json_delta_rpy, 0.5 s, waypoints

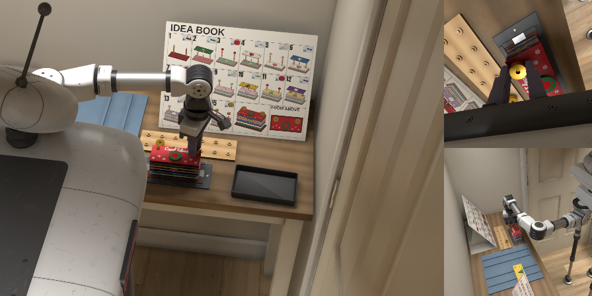R 658 -268 88, 0 0 -100, -96 29 0, 23. Base. Camera -738 -356 1434, 72 1 -69, 8 -99 7

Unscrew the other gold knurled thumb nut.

{"arm": {"position": {"x": -0.1, "y": 0.0, "z": -0.1}, "rotation": {"roll": 0.0, "pitch": 0.0, "yaw": 64.5}, "grip": 0.08}, "base": {"forward": -0.1, "left": 0.1, "turn_left": 0.0}}
